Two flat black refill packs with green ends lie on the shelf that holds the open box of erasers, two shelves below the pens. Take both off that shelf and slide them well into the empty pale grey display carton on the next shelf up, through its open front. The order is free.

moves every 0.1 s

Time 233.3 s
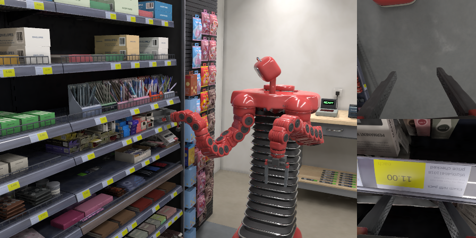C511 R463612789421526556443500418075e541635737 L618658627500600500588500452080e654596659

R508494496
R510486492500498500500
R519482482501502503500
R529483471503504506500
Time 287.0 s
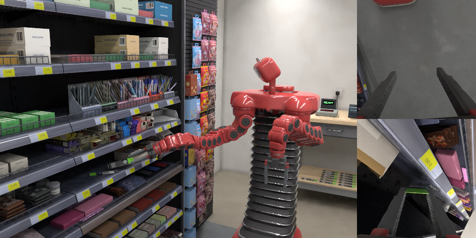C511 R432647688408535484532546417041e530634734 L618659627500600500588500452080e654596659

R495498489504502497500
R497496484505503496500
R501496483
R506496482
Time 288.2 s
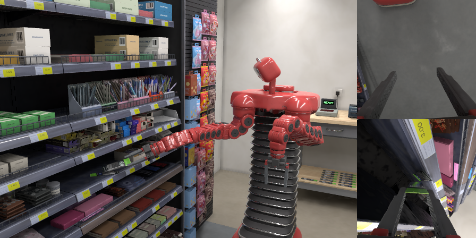C511 R430644671409534476541562433041e527619724 L618659626500600500588500452080e654596659

R499510488e498510492 L501499501e498501499
R500511499502497501500 Le498502499
R499505506 L501498501
R501500513501501500500
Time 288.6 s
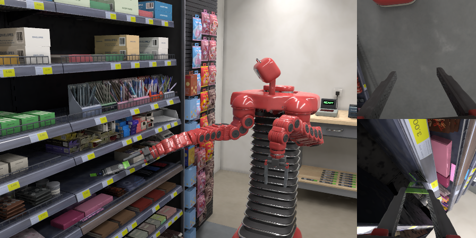C511 R429648670410534474543564436041e526622724 L618659626500600500588500452080e654597659

R503498519502503499500
R505497522502505498500
R506498525502506498500
R507498525502506499500
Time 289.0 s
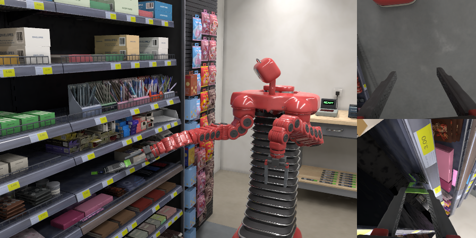C511 R430647676409536478541565436041e527622728 L618659627500600500588500452080e654596659

R507497524501506499500 L501499500
R507497524501506499500
R507497523500505499500
R507498521500505500500
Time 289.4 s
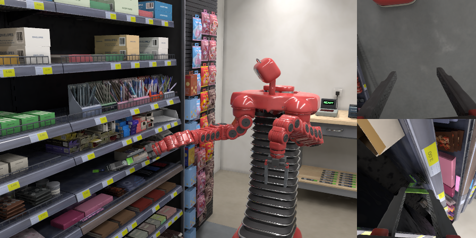C511 R432647684408537484538565434041e528624732 L618659626500600500588500452080e654596659

R506499517500504500500 L501499501
R504498510
R502498506
hold
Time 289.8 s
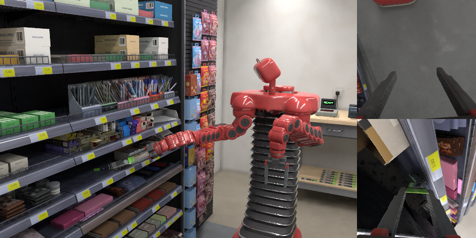C511 R433647687408537486536565433041e529626734 L618659626500600500588500452080e654596659

hold
hold
R502499506
R504498509
R511491508495502500500e509509503
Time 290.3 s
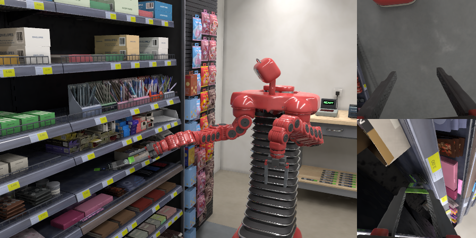C511 R434647688408536486536565433041e530627735 L618659626500600500588500452080e654596659

R521483506490505500500e519517494
R537480502487508500500e536526481
R551483502486512500500e555535465
R562488503486515500500e568538450
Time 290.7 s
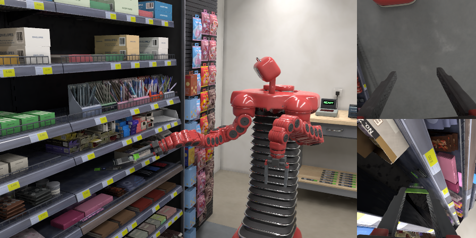C511 R443641688407535487532557424041e539633732 L618659627500600500588500452080e654596659

R567493506487517500500e573535444
R571495509488519500500e575529446
R572494511487519501500e572520456
R569490517486519502500
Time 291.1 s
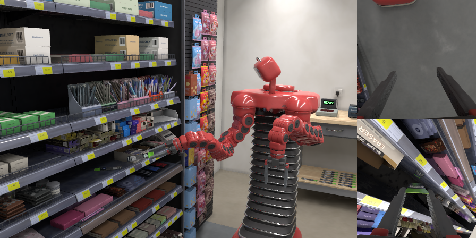C511 R463639690406534498518544412041e562642716 L618659626500600500588500452080e654596659

R563486524485519503500
R556484531484520504500
R551482535483520506500 L500499501
R548481538483520506500 L500499501
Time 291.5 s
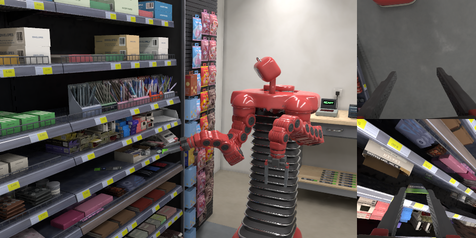C511 R481635697406532510499529404041e580645710 L618659626500600500588500452080e654596659

R547480542484520506500
R545478546485520506500
R544475550486521506500
R541473554488522506500e521493492 Le497500499
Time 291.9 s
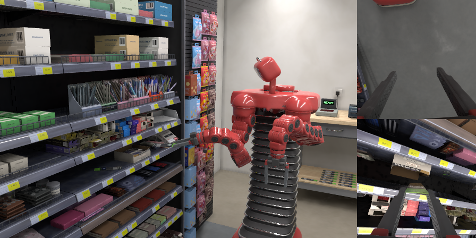C511 R495629711407529524479512403041e591645707 L618659626500600500588500452080e654596659

R539471559490523505500
R535470562492524504500
R532467564495524503500e498482493
R528466566497524502500e490480495
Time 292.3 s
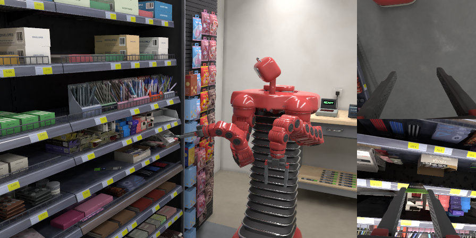C511 R506621729414528543456502410041e594641705 L618659626500600500588500452080e654596659

R526466567498523501500e484478495
R524466568499523501500e477478495 Le497502499
R523467566500523500500e470478495
R520469558500520500500e471479498
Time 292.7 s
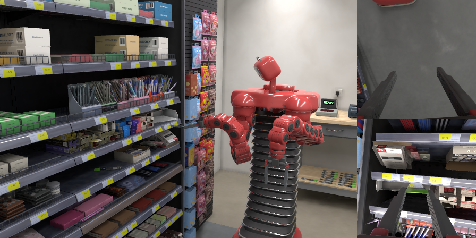C511 R514611749427528562436500423041e589634704 L618659626500600500588500452080e654596659

R516475548500516500500e475483500
R511483532500511501500 Le499498500
hold
hold
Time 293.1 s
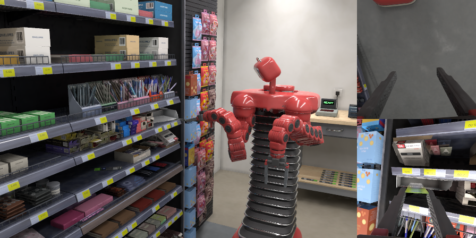C511 R518605761436528571425500433041e583629704 L618659627500600500588500452080e654596659

R501498503
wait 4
R500499502
hold
hold
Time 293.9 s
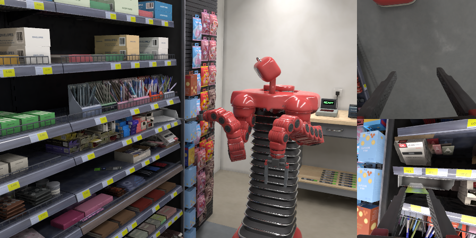C511 R518605762437528572425500434041e582629704 L618659626500600500588500452080e654596659

R492501509
R484502518
R471505531500501500500
R462506542
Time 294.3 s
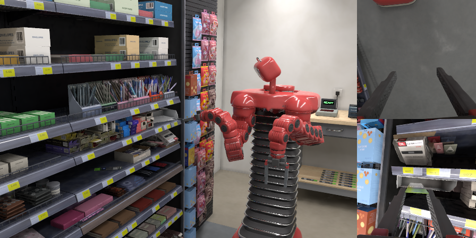C511 R513606767437528573424500435041e578629706 L618659626500600500588500452080e654596659

R456507549501501500500
R454506553501501501500e454505533 Le498499499
R454505555e456503535
R455504556
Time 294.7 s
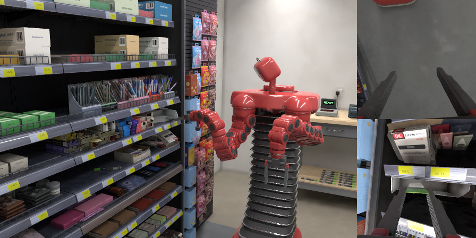C511 R498608783438527574423501436041e563631716 L618659626500600500588500452080e654596659

R457505556
R459504554501499502500
R464504547
R470504540502499502500
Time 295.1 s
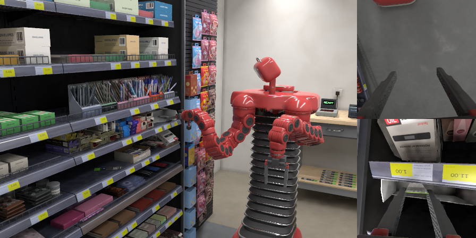C511 R486609800438525574423500436041e550632729 L618659627500600500588500452080e654596659

R476504531
R480504525
R485502519501500501500
R489501515501500502500e494504512
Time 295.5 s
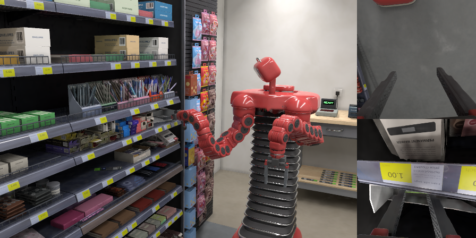C511 R479611807438524574423500436041e544634737 L618659627500600500588500452080e654596659

R494500510e498503507 Le499499499
hold
hold
hold
hold
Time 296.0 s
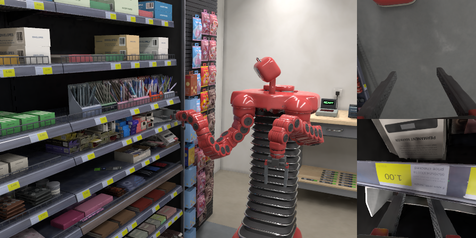C511 R478611809437523575423500436041e543635738 L618659627500600500588500452080e654596659

hold
hold
R502499500
hold
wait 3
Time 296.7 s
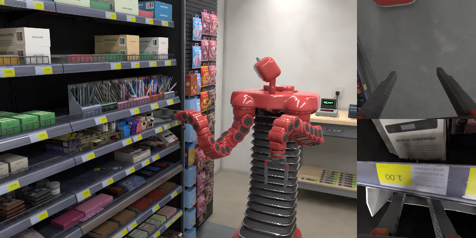C511 R478611809437523575423500436041e544635738 L618659627500600500588500452080e654596659

R501499501500500500522
hold
hold
hold
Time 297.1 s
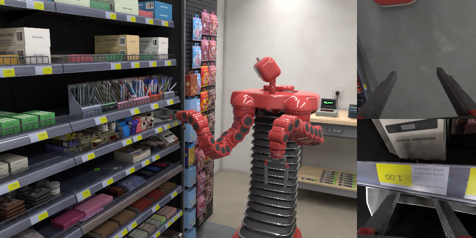C511 R478611809437523575423500436063e544635738 L618659627500600500588500452080e654596659

R504498497
R509497491
R516496482
R524495471
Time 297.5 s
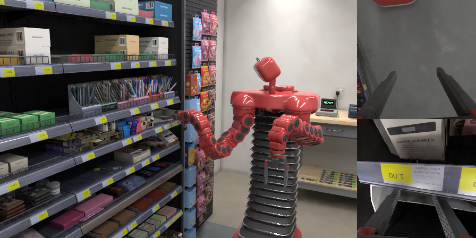C511 R480611807437523574424500436063e545634736 L618659627500600500588500452080e654596659

R529495461499499499500
R532496452499498498500
R530499444498495497500
R526503437497492496500e544494462 Le499501499
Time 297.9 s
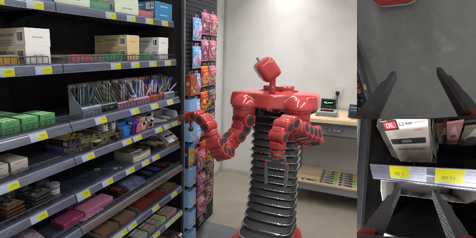C511 R490610790435525572426500433063e555634725 L618659627500600500588500452080e654596659

R517508432496489496500
R504515429496486497500
R490520429498483498500
R477524432499480500500
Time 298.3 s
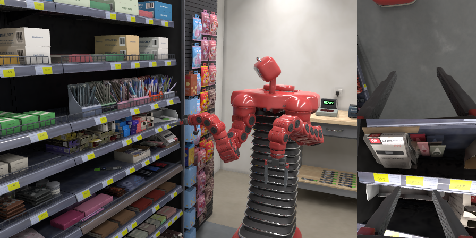C511 R491615768426529560437500422063e567634716 L618659627500600500588500452080e654596659

R468526435500479501500e519518498 Le498499499
R463528437500478502500
R461529438500478502500
R460529438500477503500
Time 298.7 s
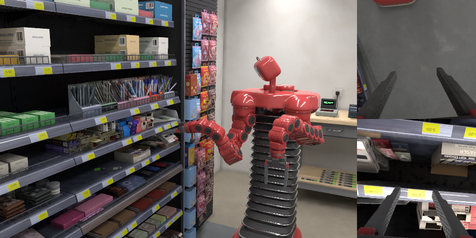C511 R479624749414527543456500410063e572640716 L618659627500600500588500452080e654596659

R461529437500477502500
R461529437500477503500
R461528438499477502500
R461528438499477503500
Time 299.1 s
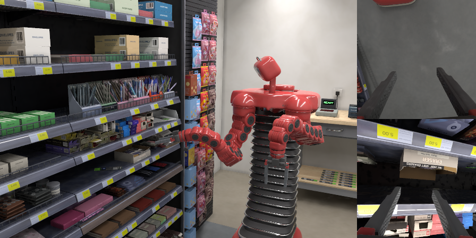C511 R467633729406525521478499403063e570646719 L618659627500600500588500452080e654596659

R461528437500477503500
R462529438500477503500e473524515
R462529437500477502500
R462528438500477502500
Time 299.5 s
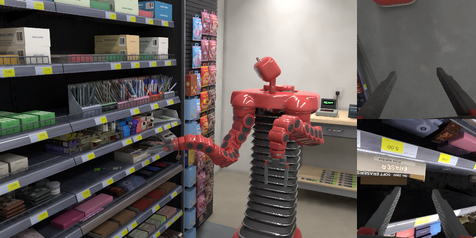C511 R456641712403523502497500400063e562653722 L618659627500600500588500452080e654597659

R461526441500478502500
R460525448500481502500
R458520458500485502500
R456516469500489501500
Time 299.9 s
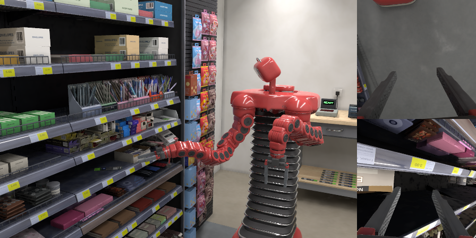C511 R442649692404520482518501402063e549655728 L618659627500600500588500452080e654597659

R454513479
R453509487
R453507491
R453504493
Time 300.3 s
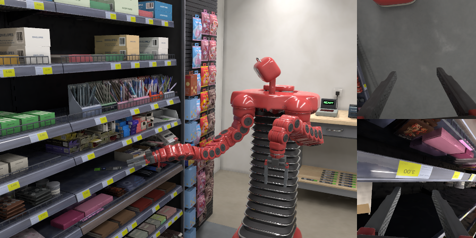C511 R429653687404520478522501403063e534651731 L618659627500600500588500452080e654597659

R457504495
R465505497
R475506499
R486505500
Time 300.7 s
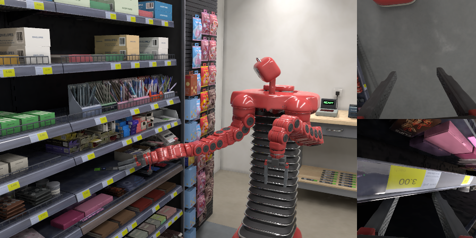C511 R416656685404519478523501403063e524642729 L618659627500600500588500452080e654597659

hold
R500503502
hold
R501501502
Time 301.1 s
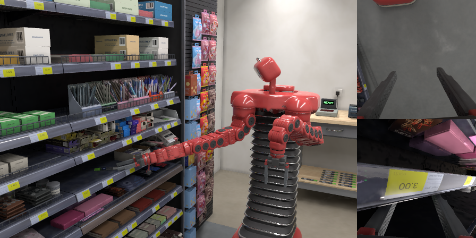C511 R415656685404519478523500403063e523638727 L618658627500600500588500452080e654597659

hold
hold
hold
R502501501
hold
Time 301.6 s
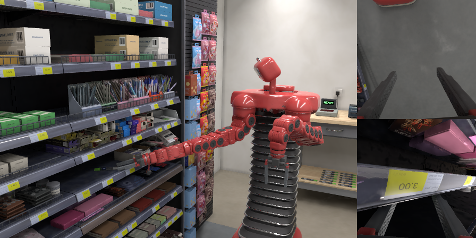C511 R415656685404519478523500403062e523638727 L618659627500600500588500452080e654597659

hold
hold
R502501501500499499473
hold
hold
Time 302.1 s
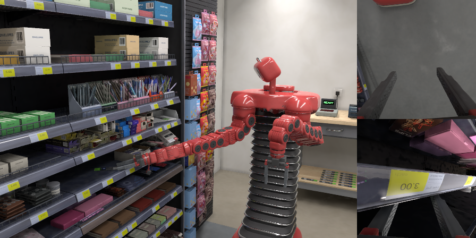C511 R415656685404519478523500403050e523638727 L618659627500600500588500452080e654597659

hold
R502501498
R502501499
R503498500501500500493
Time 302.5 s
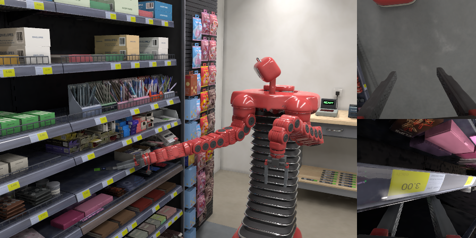C511 R415656685404519478523500403041e523638727 L618658627500600500588500452080e654597659

R505494501501500500504e501506505
R514491501e506518509
R526488503
R538487504
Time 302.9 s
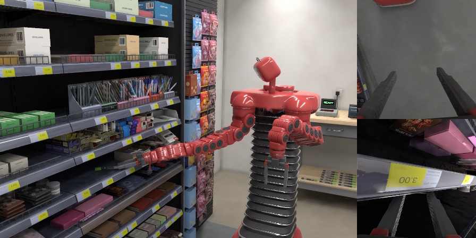C511 R418655685405520478523501403041e524643729 L618659626500600500588500452080e654597659

R552486503
R562489503499500500500
R569491503 L501499500
R572493505
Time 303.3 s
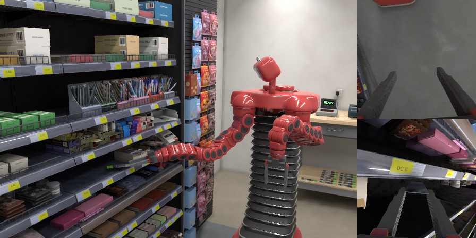C511 R435651684405520476524501403041e539653729 L618659626500600500588500452080e654597659

R573493505
R573493506 L501499501
R572489510500505500500
R570485515500509500500
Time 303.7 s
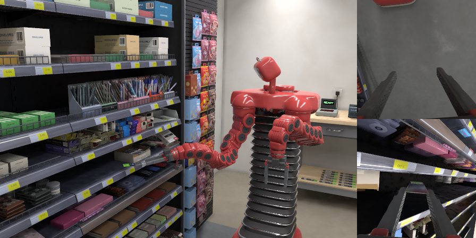C511 R458649685405520476524500403041e561659722 L618659626500600500588500452080e654596659

R566479523500516498500e563495474
R562471530500521498500e554489472
R558465535500525498500e544484471
R555462539500526498500 L500499501
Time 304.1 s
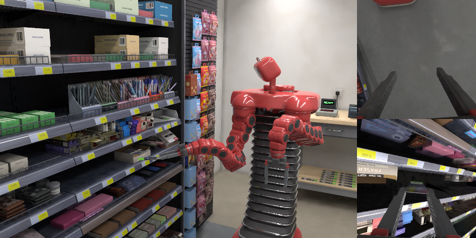C511 R477642693403523493507500400041e580657714 L618659626500600500588500452080e654597659

R551460543500527498500
R546460548500528498500
R541461551500528499500
R536460554499528499500e504474480 Le498501499
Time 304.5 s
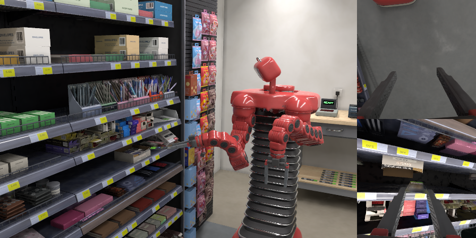C511 R492631706405525520480501402041e586651707 L618659626500600500588500452080e654597659

R532461557499528500500e498473483 Le501497500
R528460559499527500500
R525461561500527500500
R523462561500527500500
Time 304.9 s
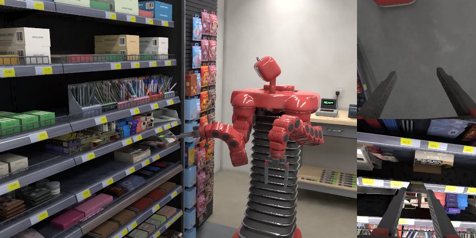C511 R501620723414526545454501411041e585642703 L618659626500600500588500452080e654596659

R522461561500527501500
R522463560500527500500
R519468552500523500500
R515475542500519500500
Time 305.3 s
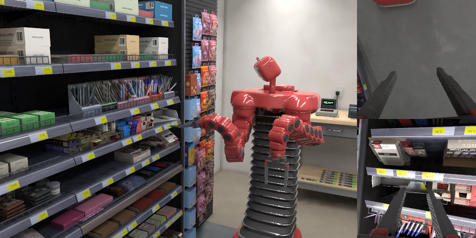C511 R507608741430525567431501428041e576634701 L618659626500600500588500452080e654596659

R510484527
hold
hold
R501498503
